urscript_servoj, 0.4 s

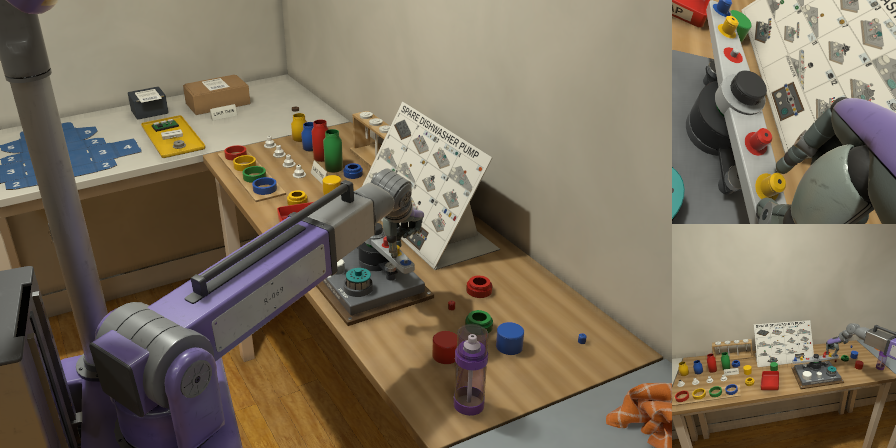R joints -35 92 104 16 -58 -26, 578 437 977, 0 0 -100, 55 84 0, 9, tips 16 27 122, 15 68 123, 7 34 79, -8 30 71, -18 31 65. Torso joints 662. Base. Camera 105 -895 1856, 21 84 -50, 96 -27 -5
servoj([-0.6090, 1.5987, 0.104, 0.2719, -1.0045, -0.4544])
rq_move(230)
set_thumb([0.016, 0.027, 0.122])
set_index([0.015, 0.068, 0.123])
set_middle([0.007, 0.034, 0.079])
set_ring([-0.008, 0.030, 0.071])
set_little([-0.018, 0.031, 0.065])
set_torso([0.662])
set_base([0.000, 0.000, 0.0000])

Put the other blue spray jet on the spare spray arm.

servoj([-0.5607, 1.6246, 0.133, 0.1592, -0.9975, -0.2591])
rq_move(226)
set_index([0.015, 0.069, 0.123])
set_middle([0.006, 0.036, 0.086])
set_ring([-0.009, 0.031, 0.076])
set_little([-0.018, 0.032, 0.069])
